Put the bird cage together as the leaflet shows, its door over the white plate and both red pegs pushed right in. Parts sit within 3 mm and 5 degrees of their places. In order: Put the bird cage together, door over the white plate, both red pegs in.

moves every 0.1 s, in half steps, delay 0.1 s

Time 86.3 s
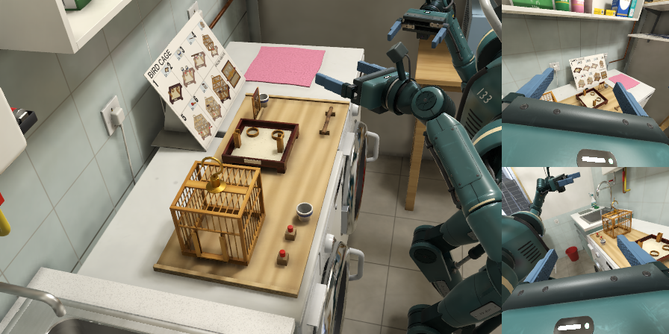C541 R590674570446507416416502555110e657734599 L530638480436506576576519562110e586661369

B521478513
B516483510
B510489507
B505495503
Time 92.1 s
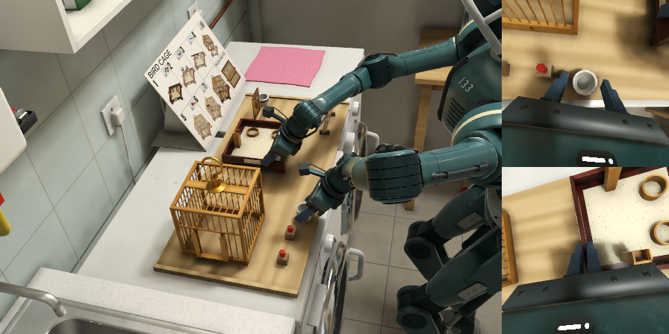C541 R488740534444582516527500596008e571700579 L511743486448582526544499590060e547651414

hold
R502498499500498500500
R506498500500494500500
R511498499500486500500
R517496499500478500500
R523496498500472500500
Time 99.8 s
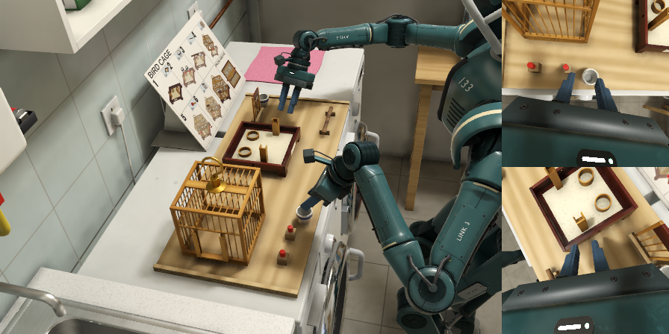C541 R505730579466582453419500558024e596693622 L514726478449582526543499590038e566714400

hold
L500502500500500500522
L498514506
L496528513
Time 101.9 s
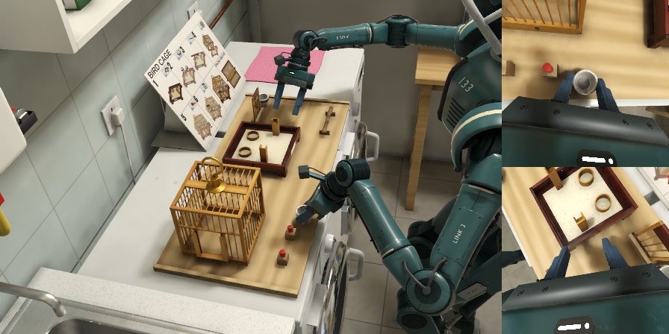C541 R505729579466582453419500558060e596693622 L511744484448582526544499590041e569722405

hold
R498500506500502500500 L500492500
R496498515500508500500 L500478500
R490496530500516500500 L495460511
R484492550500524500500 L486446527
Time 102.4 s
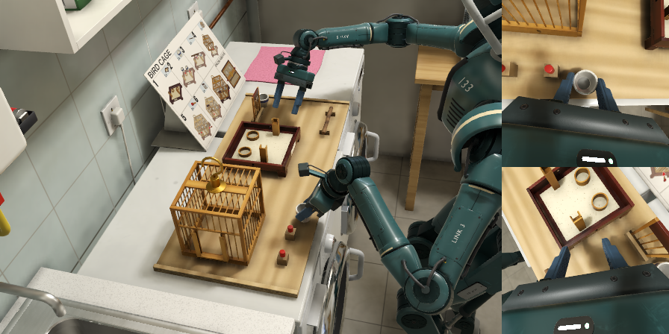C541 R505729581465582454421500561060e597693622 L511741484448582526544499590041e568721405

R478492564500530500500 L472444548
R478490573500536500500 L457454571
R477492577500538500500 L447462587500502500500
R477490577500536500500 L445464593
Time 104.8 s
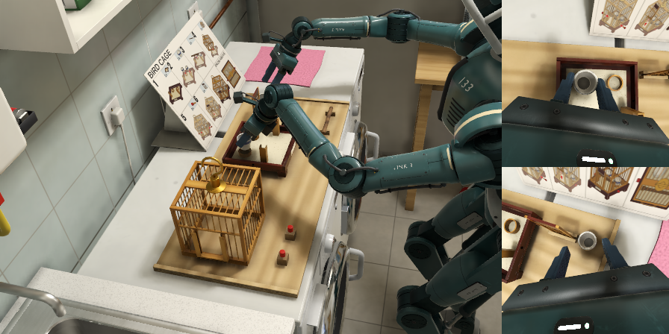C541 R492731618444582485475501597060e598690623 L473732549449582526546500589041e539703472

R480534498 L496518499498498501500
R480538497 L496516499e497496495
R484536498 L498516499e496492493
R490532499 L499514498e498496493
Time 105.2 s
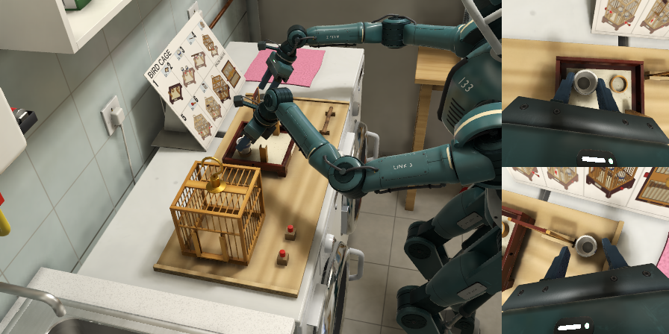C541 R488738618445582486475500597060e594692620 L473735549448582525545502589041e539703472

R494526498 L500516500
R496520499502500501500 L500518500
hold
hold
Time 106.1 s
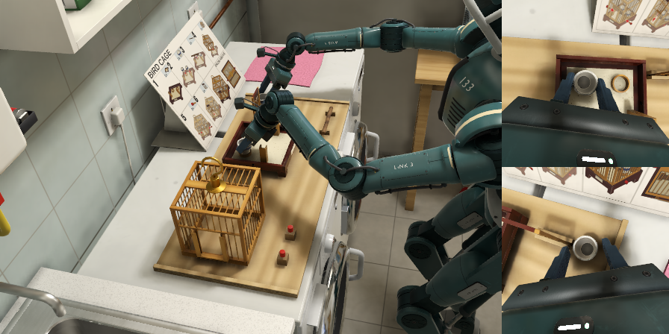C541 R487743617444582486475499597060e592694617 L473736549447581525545501589041e538703471

hold
hold
hold
L498508501
L498500501
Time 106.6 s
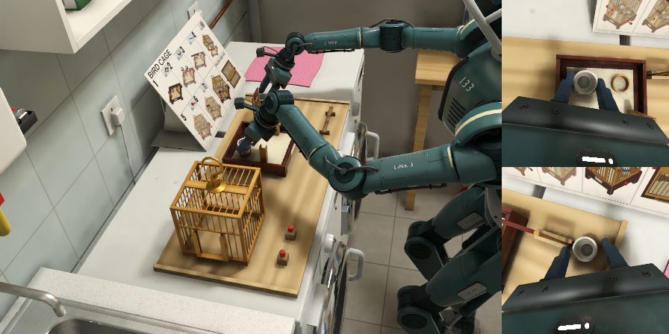C541 R486742618444582486475499597060e591694617 L473736549447581525545502589041e538703471

L498494501
L498486501
R500500500 L500480500
L500482500
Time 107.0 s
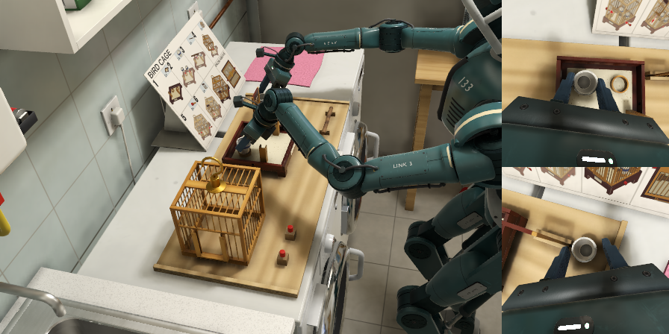C541 R486743618445582486475500597060e591694617 L473735549448582525545502589041e538702471

hold
hold
hold
L502502501497500497500
L502504501494502492500
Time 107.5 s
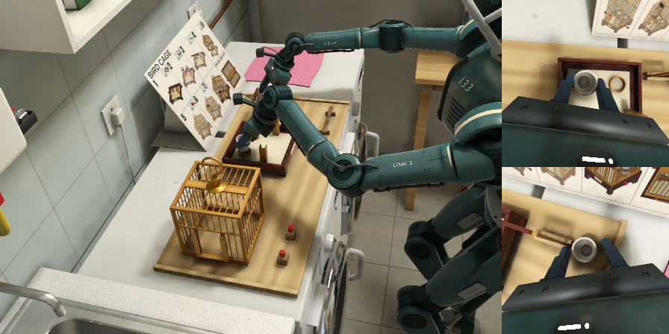C541 R486743618445582486475499597060e591694617 L473733549448582525545502589041e538701471

L500506500493502490500
L500508500495500488500
L500512500
L502516501499500498500
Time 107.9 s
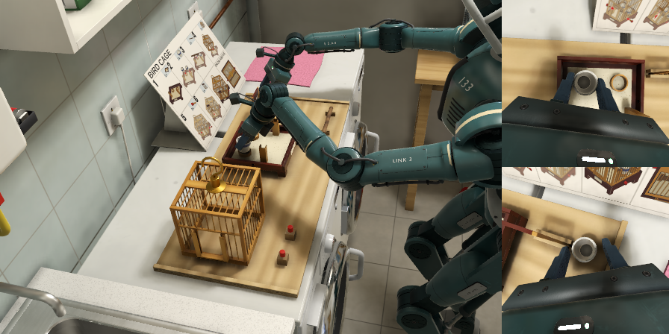C541 R486743618445582486475500597060e591694617 L473734549454586521546503589041e538699475

L501518498
L500516500
L500516500
hold
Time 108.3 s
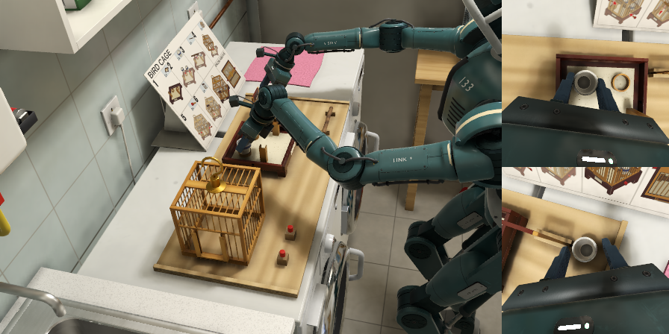C541 R486743618445582486475499597060e591694617 L473736549454586521546503589041e538699475

hold
hold
L502506499
L504500499
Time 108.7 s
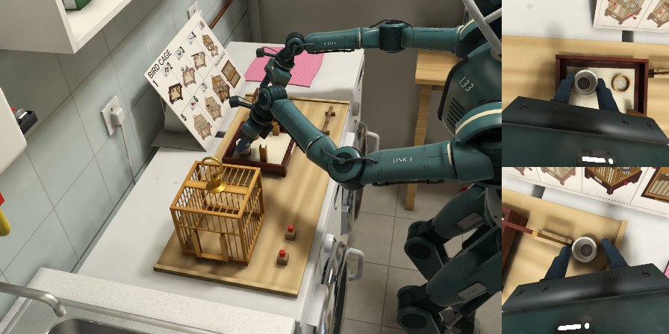C541 R486743618445582486475499597060e591694617 L472737549454586521546503589041e538699475

L504492499
L502484499
L500480500
L500484500
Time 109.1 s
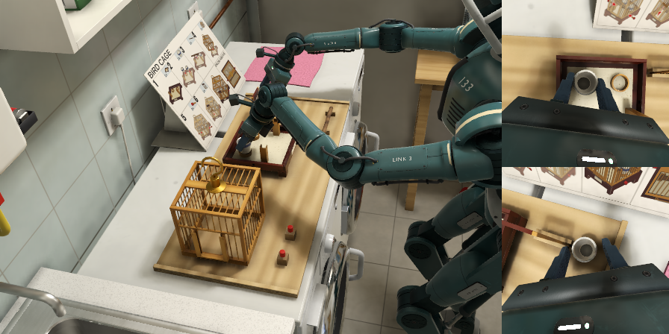C541 R486743618445582486475500597060e591694617 L473735549454587521546503589041e538699475

L500490500
hold
hold
hold
L500502500501500504500
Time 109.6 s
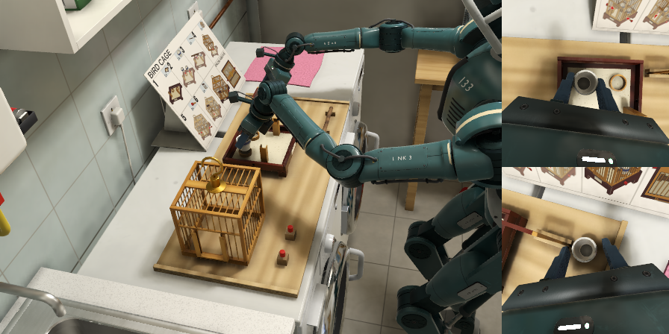C541 R486743618445582486475500597060e591694617 L473733549455587521546503589041e538698475

L501506498504500507500
L501510498506500510500
L499512498506500510500
L500516500504500507500
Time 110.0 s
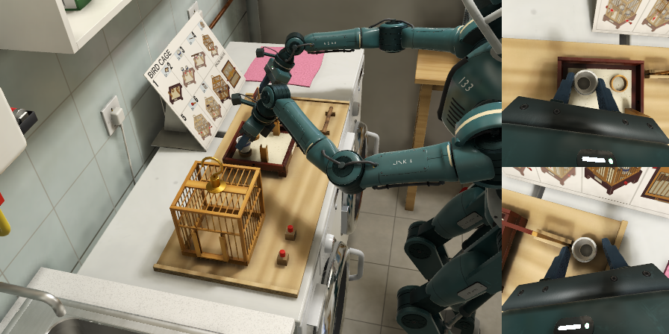C541 R486743618445582486475500597060e591694617 L473734549450583523546502589041e538700472

L500518500
L500518500
L501516498
hold
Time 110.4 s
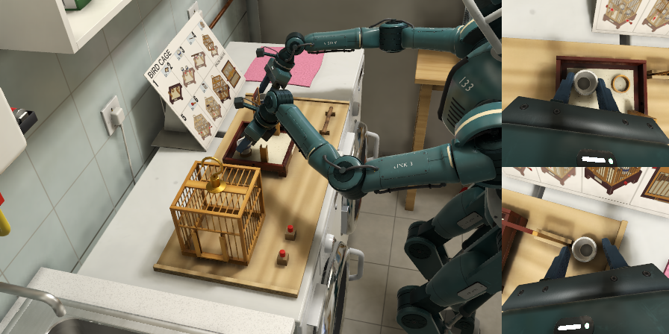C541 R486743618445582486475499597060e591694617 L473736549448582525546502589041e538702471

L501516498
hold
hold
L500498500502500501500
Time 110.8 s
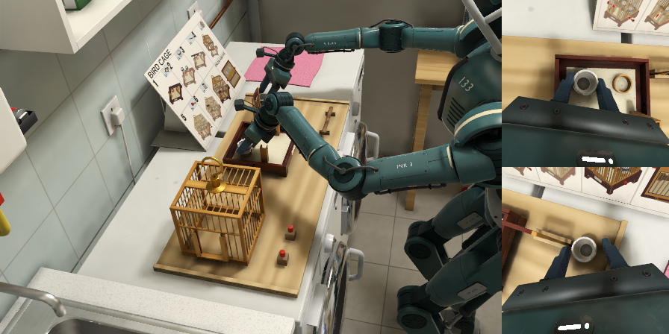C541 R486743618445582486475500597060e591694617 L473738549448582525546502589041e538703471

L500494500
L499492502506500502500
L499494502506500502500
L499500502503500503500
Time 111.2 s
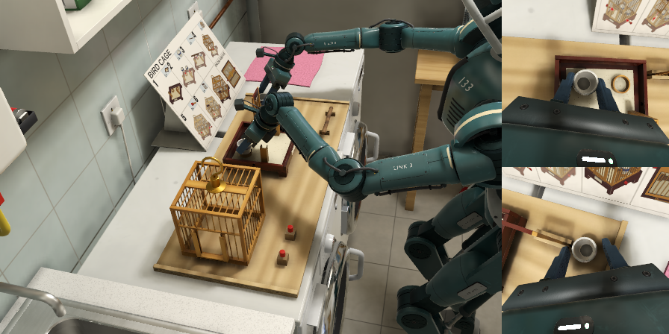C541 R486743618445582486475500597060e591694617 L473737549447581527546500589041e538703470

hold
hold
hold
L500504500
L501506498
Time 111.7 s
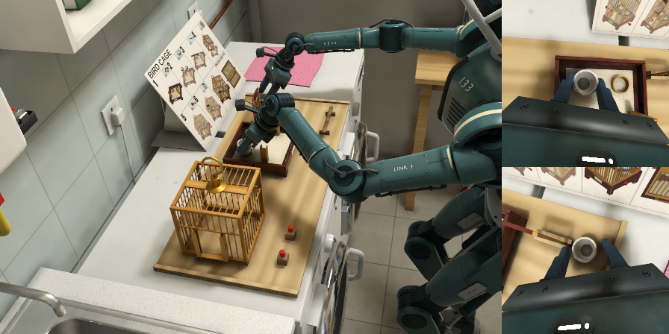C541 R486743618445582486475499597060e591694617 L473737549446580527545500589041e538704469

L501508498
L500506500
hold
hold
L500504500
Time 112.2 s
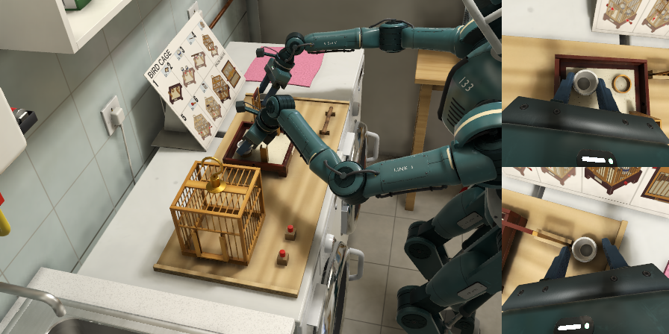C541 R486743618445582486475499597060e591694617 L473738549446580527546500589041e538705469

hold
R500500500500500500478 L500504500501500498513
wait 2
R500500500
R500498500 L500498500
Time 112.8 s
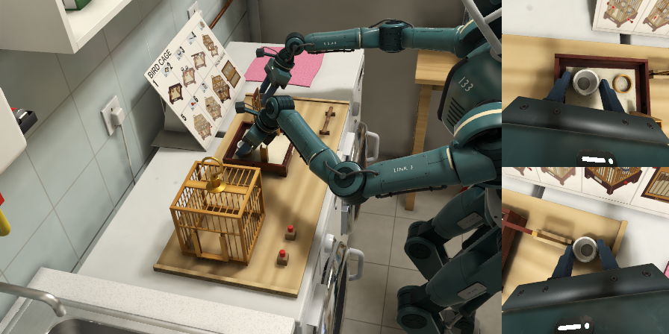C541 R486743618445582486475499597041e591694617 L473739549447580528546499589054e539705469

R501486498 L502486499
R502472492500500500496 L505472495
R512456478500502500500 L511450482501502502500
R521450460500504500500 L513436466501506502500
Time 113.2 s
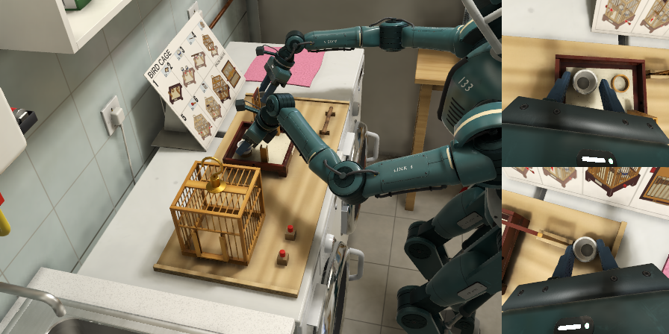C541 R486740617445582486475499597041e592693618 L474736549447580528546499589054e538704468

R534460437500506500500 L513430446502514501500
R540474418498508499500 L509430432502520501500
R525480403498510499500 L507432423501522502500
R502480397498510499500 L509430422501522502500
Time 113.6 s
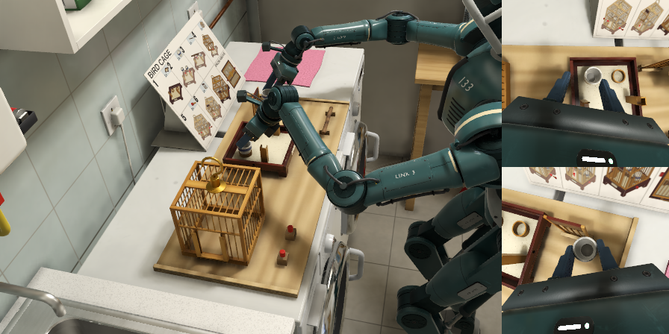C541 R492732605444582489480499598041e598691623 L476722539448579533553499585054e536701456

R475478397500510500500 L510430420501522502500
R459480401500510500500 L508432419503522503500
R450478405500508500500 L507432421503522503500
R448482411500508500500 L509432422504522501500
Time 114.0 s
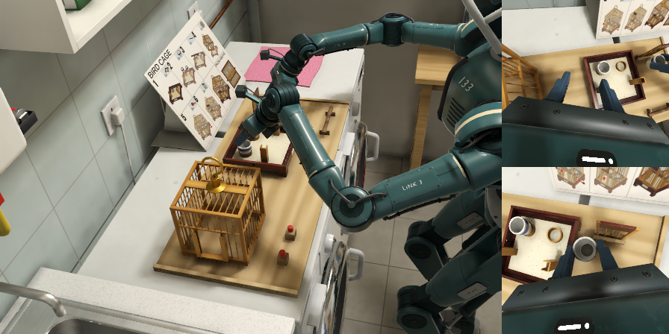C541 R489728584443582493487500599041e589689617 L477708522452577542565499576054e535698439

R451496422500508500500 L509432422502522501500
R459514437500508500500 L508432419501522502500e513478447
R475526462500506500500 L507436417503522503500e516484450
R491528487 L503440416503522503500
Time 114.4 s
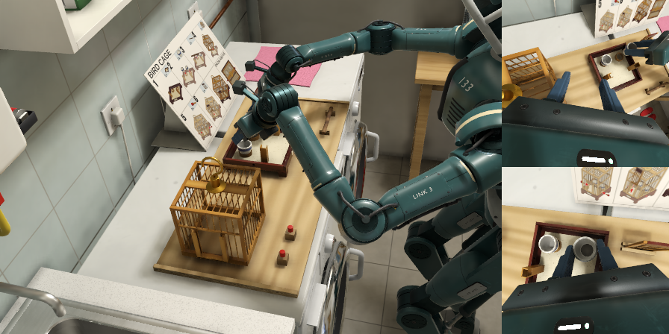C541 R479727568443582496493500600041e578688602 L478694506459576550576499565054e538693426

R498520499 L497446412503524503500
L490454410503526503500
L480470407503526503500
L470488407503526503500
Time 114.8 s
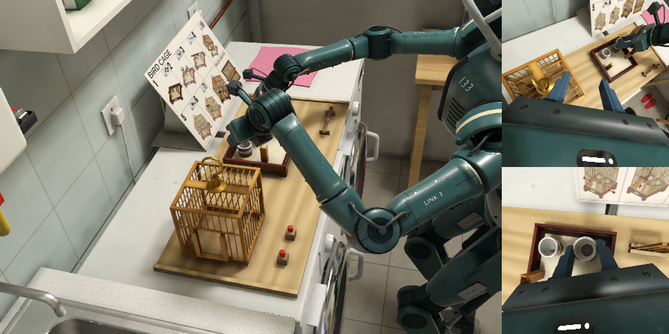C541 R477731567443582497494500600041e577689600 L477683488467574559586499551054e541689417

L458514413503524503500
L449534423503522505500
R500500500 L446550441503520505500
L451552461503518505500
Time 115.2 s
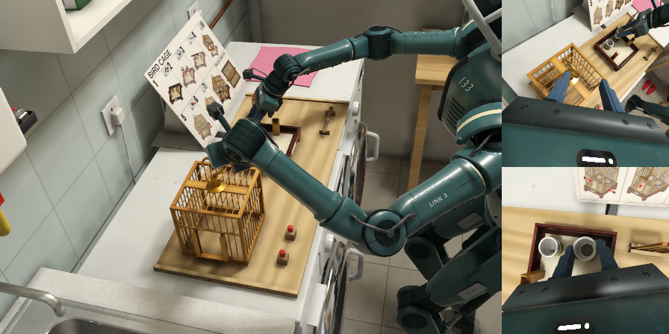C541 R477731566443582497494500600041e577689600 L469684470476572566594499535054e542686415

L468544489499512502500
L483530508
L495516511
hold
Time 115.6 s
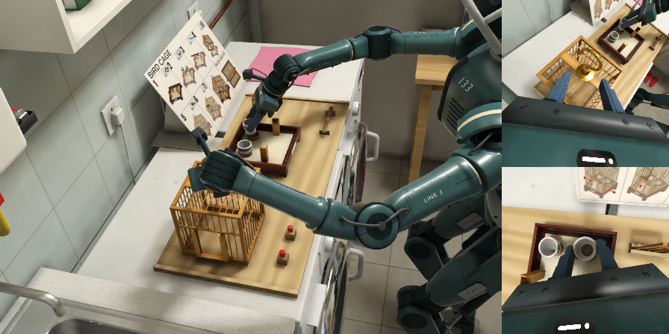C541 R477731566443582497494500600041e577689600 L462693465482571568597500525054e540686419

hold
hold
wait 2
R502498499
hold
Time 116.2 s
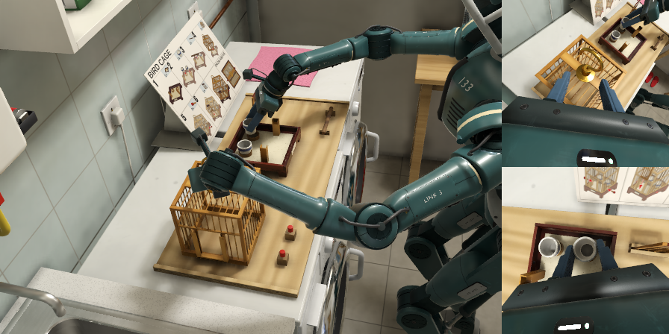C541 R477731566443582497494500600041e577689600 L462694466482571568597500526054e540686419

hold
hold
R504506499502500501500
R506510500504500501500
R506514500504500501500
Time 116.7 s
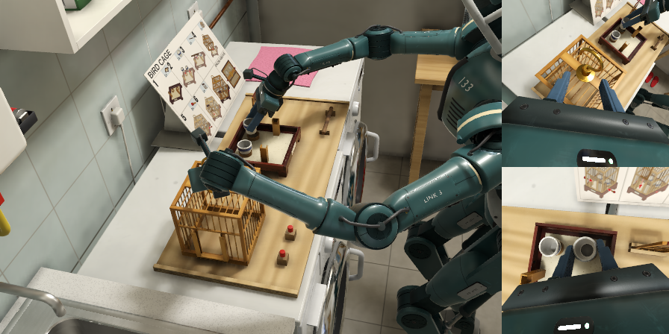C541 R478731566443582497494500600041e577689600 L462694466482571568597500526054e540686419

R504516499
R502516501
R500516500
R500514500
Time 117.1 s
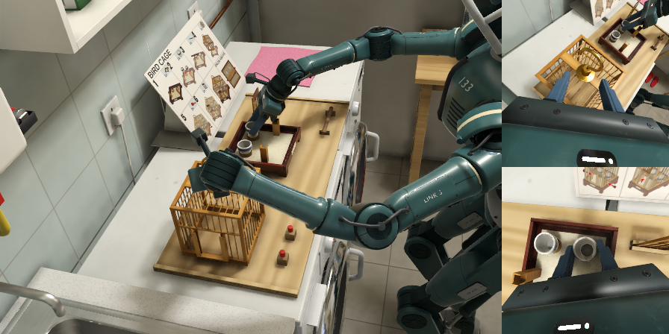C541 R479734566443582498494498600041e578691601 L462694466482571568597500526054e540686419

R501514498
hold
hold
hold
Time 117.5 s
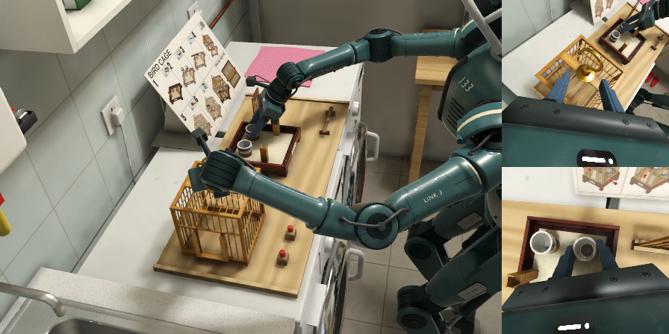C541 R479736566442582498494498600041e578692601 L462694466481571568597500526054e540686419

R500504500501500498513 L499500502502500501486
hold
hold
hold
R502492501 L499506502
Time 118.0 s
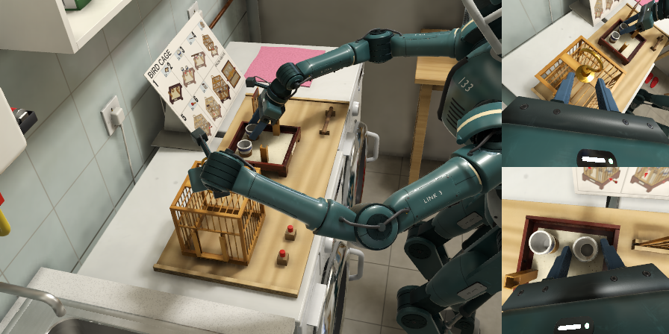C541 R479737566443582498494498600054e577692600 L462694467481570568597500526040e540687419

R504480499 L500514508498502499500
R514462502504496501500 L497524518499502498500
R532448505508490500500 L496532528499500498500
R547448511513484497500 L496534530499500498500
